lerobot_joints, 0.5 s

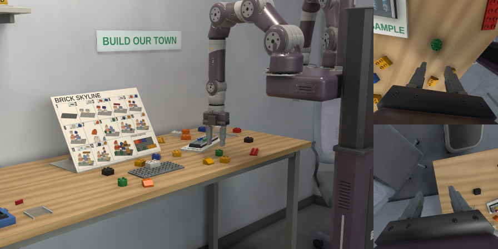R joints 34 17 43 100 0 20 -34, 330 -374 980, 0 0 -100, 0 100 0, 63. L joints -5 48 34 98 6 1 106, 379 162 848, 0 0 -100, -95 -31 0, 46. Torso joints 823. Base. Camera -785 1471 1261, 70 -69 -19, -70 -71 -1
{"right_j1.pos": 34.4, "right_j2.pos": 17.0, "right_j3.pos": 43.1, "right_j4.pos": 100.0, "right_j5.pos": -0.2, "right_j6.pos": 19.9, "right_j7.pos": -34.2, "right_grip.pos": 67, "left_j1.pos": -4.7, "left_j2.pos": 47.6, "left_j3.pos": 34.1, "left_j4.pos": 97.6, "left_j5.pos": 6.2, "left_j6.pos": 0.5, "left_j7.pos": 106.5, "left_grip.pos": 49, "t1.pos": 822.9, "forward.pos": 0.0, "left.pos": 0.0, "turn_left.pos": 0.0}

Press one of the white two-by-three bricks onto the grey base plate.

{"right_j1.pos": 34.4, "right_j2.pos": 17.0, "right_j3.pos": 43.1, "right_j4.pos": 99.9, "right_j5.pos": 0.0, "right_j6.pos": 20.0, "right_j7.pos": -34.4, "right_grip.pos": 67, "left_j1.pos": -26.4, "left_j2.pos": 48.5, "left_j3.pos": 33.8, "left_j4.pos": 96.9, "left_j5.pos": 24.9, "left_j6.pos": 0.7, "left_j7.pos": 117.9, "left_grip.pos": 49, "t1.pos": 822.8, "forward.pos": -0.1, "left.pos": 0.2, "turn_left.pos": 0.0}
